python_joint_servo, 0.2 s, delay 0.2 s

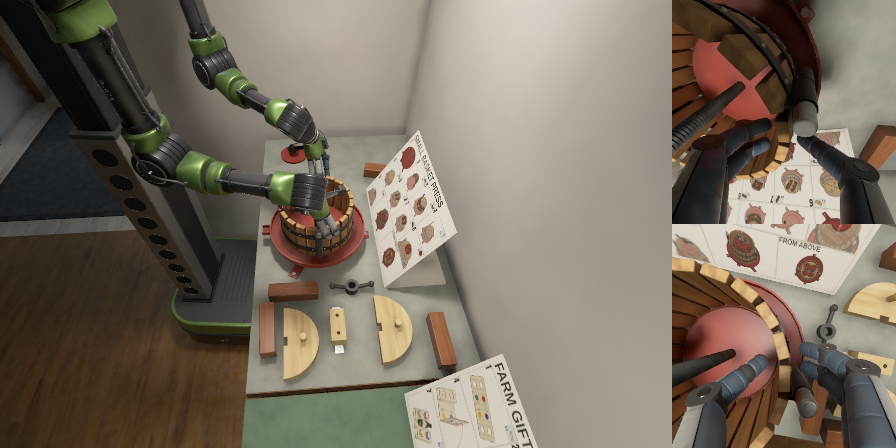R joints 12 -1 94 39 -101 52, 485 -219 182, 30 6 -95, 41 -91 6, 34, tips 0 -26 146, 12 25 147, -12 25 147. L joints -41 3 89 -36 -94 -57, 463 -18 181, 27 -19 -94, 24 96 -13, 27, tips 0 23 145, 12 -22 146, -12 -22 146. Torso joints 816. Base. Camera 520 -830 950, -2 63 -78, 100 4 1
right.servo_j([0.206, -0.021, 1.638, 0.678, -1.769, 0.912])
right.gripper.move(0.034)
right.move_thumb(0.000, -0.026, 0.146)
right.move_index(0.012, 0.025, 0.147)
right.move_middle(-0.012, 0.025, 0.147)
left.servo_j([-0.713, 0.055, 1.556, -0.633, -1.639, -1.001])
left.gripper.move(0.027)
left.move_thumb(0.000, 0.023, 0.145)
left.move_index(0.012, -0.022, 0.146)
left.move_middle(-0.012, -0.022, 0.146)
torso.move(0.816)
base.move(0.000, 0.000, 0.000)

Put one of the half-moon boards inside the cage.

right.servo_j([0.230, -0.027, 1.861, 0.696, -1.929, 1.026])
right.move_index(0.012, 0.025, 0.146)
left.servo_j([-0.701, -0.023, 1.797, -0.674, -1.736, -1.085])
